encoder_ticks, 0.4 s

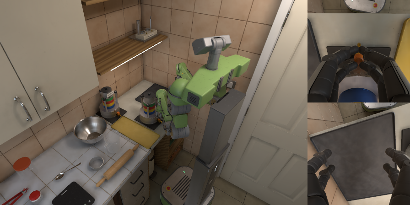R joints 15 -28 88 56 112 157 12, 444 -295 190, 0 0 -100, 8 100 0, 105, tips 19 -61 146, 18 61 146, -18 61 147, -18 -61 147. L joints -33 -16 52 75 124 142 76, 399 -9 83, 0 0 -100, -15 99 0, 0, tips 18 6 147, 18 -7 147, -18 -9 146, -18 9 146. Torso joints 845. Base. Camera -390 875 1221, 54 -55 -63, -71 -71 0
2217,1732,3051,2680,3324,3829,2185,105,19,-61,146,18,61,146,-18,61,147,-18,-61,147,1673,1862,2638,2897,3464,3666,2912,0,18,6,147,18,-7,147,-18,-9,146,-18,9,146,845,0,0,2048

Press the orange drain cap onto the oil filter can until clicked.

2216,1732,3051,2680,3324,3829,2185,106,18,-61,146,18,61,147,-18,61,147,-18,-62,147,1672,1863,2625,2902,3473,3654,2923,0,18,1,145,18,0,145,-18,-4,145,-18,4,145,845,0,0,2048
